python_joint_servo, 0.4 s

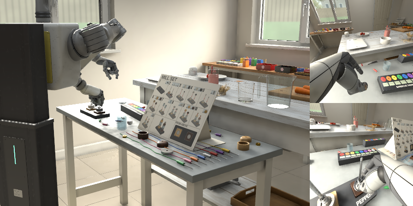R joints 100 6 -113 102 -107 91 28, 473 0 71, 47 10 -88, 20 -98 0, 4, tips 16 36 135, 17 65 136, 7 47 73, -11 45 64. L joints 65 46 -63 97 79 -45 43, 699 32 193, -24 -44 -86, -88 48 0, 16, tips 15 -28 134, 16 -74 136, 6 -47 80, -11 -43 71. Torso joints 724. Base. Camera -1281 -1116 529, 89 39 -22, 40 -92 0
right.servo_j([1.752, 0.111, -1.971, 1.777, -1.865, 1.593, 0.481])
right.gripper.move(0.004)
right.move_thumb(0.016, 0.036, 0.135)
right.move_index(0.017, 0.065, 0.136)
right.move_middle(0.007, 0.047, 0.073)
right.move_ring(-0.011, 0.045, 0.064)
left.servo_j([1.140, 0.806, -1.096, 1.696, 1.376, -0.782, 0.744])
left.gripper.move(0.016)
left.move_thumb(0.015, -0.028, 0.134)
left.move_index(0.016, -0.074, 0.136)
left.move_middle(0.006, -0.047, 0.080)
left.move_ring(-0.011, -0.043, 0.071)
torso.move(0.724)
base.move(0.000, 0.000, 0.000)

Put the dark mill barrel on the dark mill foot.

right.gripper.move(0.015)
right.move_thumb(0.015, 0.028, 0.134)
right.move_index(0.016, 0.072, 0.135)
right.move_middle(0.007, 0.046, 0.077)
right.move_ring(-0.011, 0.043, 0.070)
left.gripper.move(0.015)
left.move_index(0.016, -0.073, 0.136)
